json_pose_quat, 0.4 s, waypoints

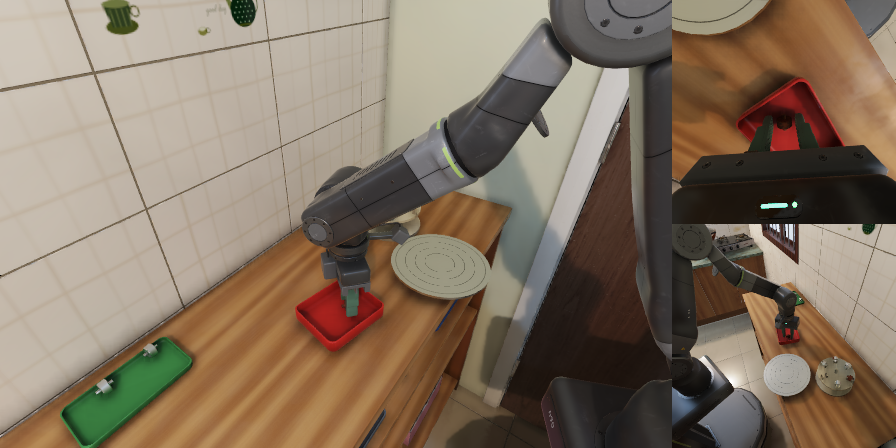R 521 -164 24, 0 0 -100, -42 91 0, 31. Base. Camera 426 297 520, 20 -80 -57, -97 -22 -3
{"arm": {"position": [0.521, -0.164, 0.024], "rotation": [0.002, 0.216, -0.976, 0.000], "gripper": 0.031}, "base": [0.000, 0.000, 0.000]}

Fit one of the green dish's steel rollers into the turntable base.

{"arm": {"position": [0.524, -0.162, 0.044], "rotation": [-0.003, 0.225, -0.974, 0.003]}}
